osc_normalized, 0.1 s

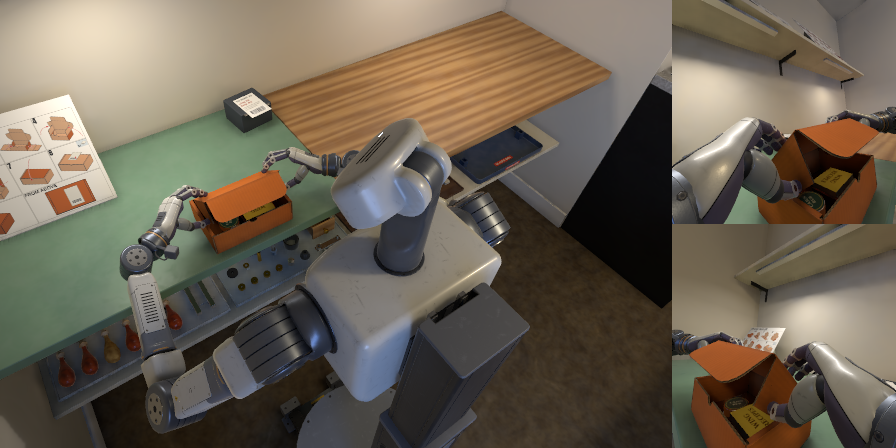R 587 -54 966, 20 82 -54, 68 28 68, 48, tips 15 15 124, 21 79 126, 4 78 125, -12 79 122, -27 80 110. L 590 151 968, 17 -84 -52, -67 29 -68, 54, tips 15 -12 125, 21 -82 126, 4 -82 126, -12 -82 122, -28 -85 109. Base. Camera -243 343 1873, 51 -38 -77, -57 -82 3

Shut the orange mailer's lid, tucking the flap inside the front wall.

[-0.002, -0.006, 0.009, -0.110, 0.003, 0.000, 0.03, 0.000, 0.000, 0.000, 0.000, 0.000, 0.000, 0.000, 0.000, 0.000, 0.000, 0.000, 0.000, 0.000, 0.000, 0.000, 0.010, 0.044, 0.091, 0.013, 0.008, 0.013, -0.79, 0.003, 0.016, -0.004, 0.000, 0.000, 0.000, 0.000, 0.008, 0.000, 0.000, 0.000, 0.000, 0.000, 0.000, 0.000, 0.000, 0.000, 0.000]
